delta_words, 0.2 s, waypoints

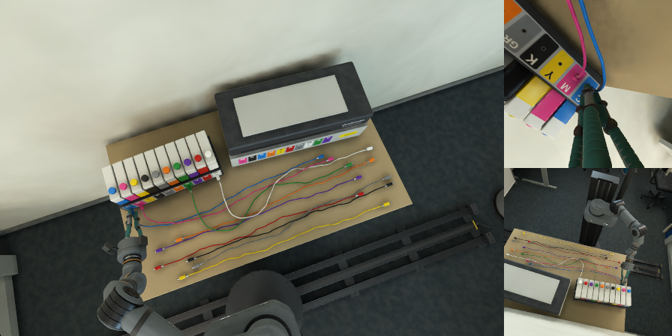R -495 1235 150, -28 45 85, 14 89 -42, 15. Base. Camera 1303, -1 96 27, 100 1 0

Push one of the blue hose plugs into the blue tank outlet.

R left 2 up 2 away 14 tipaway 1 close 15 B500499500
